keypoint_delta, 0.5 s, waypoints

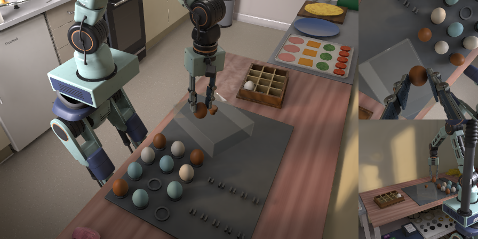R 68 548 676, 0 100 0, -93 -1 -37, 38. Base. Camera 720, 0 67 74, 100 0 0

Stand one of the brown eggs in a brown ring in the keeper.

R618493654496500500504500503 B500500500
